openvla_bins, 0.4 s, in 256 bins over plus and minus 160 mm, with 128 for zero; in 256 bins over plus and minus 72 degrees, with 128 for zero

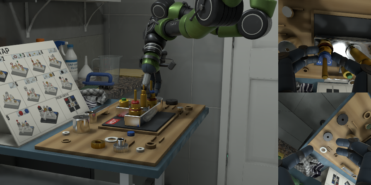R 57 -114 1579, 0 98 21, 47 18 -86, 47, tips 0 -33 130, 12 32 130, -12 32 131. L 40 15 1355, -1 98 21, -36 19 -91, 24, tips 0 21 130, 12 -20 131, -12 -19 131. Base. Camera 379, 0 -98 -21

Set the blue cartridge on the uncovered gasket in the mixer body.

128 128 128 128 128 128 96 128 128 128 128 128 128 128 128 128 128 128 129 128 201 143 14 128 117 122 128 135 124 128 135 125 128 128 128
